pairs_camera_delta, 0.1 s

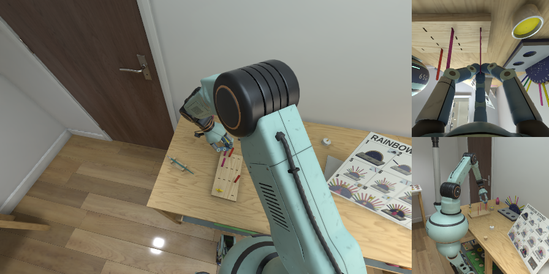R 97 44 733, 57 57 59, 61 -78 15, 1, tips 0 -8 147, 7 5 147, -8 4 147. Base. Head 12 57. Camera 756, 0 -54 -84

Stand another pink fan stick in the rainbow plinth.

position x=+0 y=+0 z=+0 grip=-1 thumb thumb_x=+0 thumb_y=+2 thumb_z=-1 index index_x=-4 index_y=-3 index_z=-2 middle middle_x=+3 middle_y=-2 middle_z=-1 | base forward=+0 left=+0 turn_left=+0.0 | head pan=-0.1 tilt=-0.1
